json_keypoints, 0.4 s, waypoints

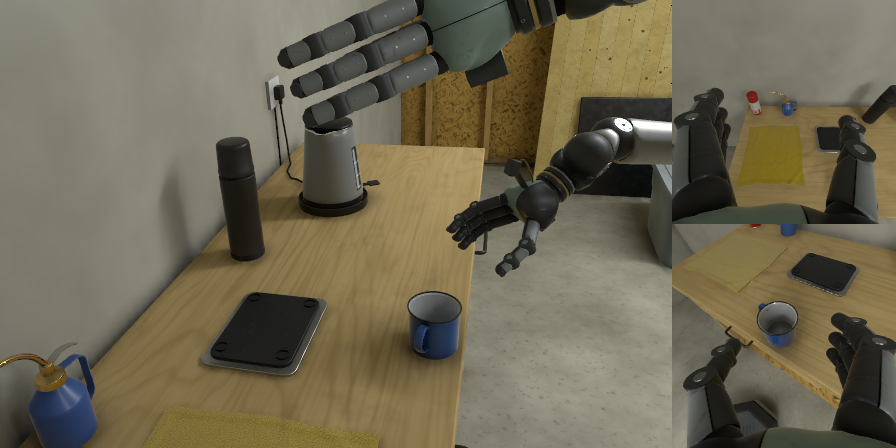R 411 314 153, 12 83 -54, 99 -14 0, 104, tips 0 -61 146, 23 60 147, 0 60 147, -23 60 147. L 236 669 527, 64 68 -36, 71 -70 -9, 126, tips 0 76 145, 23 -74 147, 0 -74 147, -23 -74 147. Camera -198 916 632, 78 -43 -45, -50 -86 -5
{"right": {"points": [396.7, 213.8, 218.3, 349.8, 322.4, 153.2, 472.2, 305.0, 153.5], "thumb": [0.0, -60.9, 145.5], "index": [23.0, 60.4, 147.2], "middle": [0.0, 60.4, 147.2], "ring": [-23.0, 60.4, 147.2]}, "left": {"points": [160.2, 587.6, 570.2, 287.9, 618.0, 520.4, 184.9, 720.8, 533.2], "thumb": [0.0, 75.8, 144.9], "index": [23.0, -74.1, 146.5], "middle": [0.0, -74.1, 146.5], "ring": [-23.0, -74.1, 146.5]}}

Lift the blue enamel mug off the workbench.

{"right": {"points": [382.9, 244.7, 199.9, 336.9, 351.5, 130.5, 460.7, 331.3, 130.6], "thumb": [0.0, -62.3, 145.1], "index": [23.0, 61.1, 147.0], "middle": [0.0, 61.1, 147.0], "ring": [-23.0, 61.1, 147.0]}, "left": {"points": [160.1, 587.4, 570.1, 287.9, 617.8, 520.5, 184.9, 720.6, 533.3]}}
